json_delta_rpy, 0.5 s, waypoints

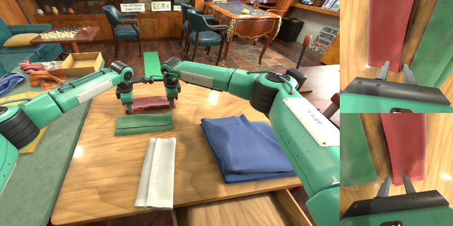R 763 -104 811, 14 0 -99, 99 2 14, 37. L 755 99 813, 14 0 -99, -99 -7 -14, 40. Base. Head -8 42. Camera 140 -12 1314, 73 -10 -67, -14 -99 0

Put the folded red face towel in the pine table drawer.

{"right": {"position": {"x": 0.1, "y": 0.5, "z": -7.8}, "rotation": {"roll": 0.0, "pitch": 0.1, "yaw": -0.5}, "grip": 0.35}, "left": {"position": {"x": 0.2, "y": -0.1, "z": -8.5}}, "base": {"forward": 0.2, "left": 0.0, "turn_left": 0.0}}
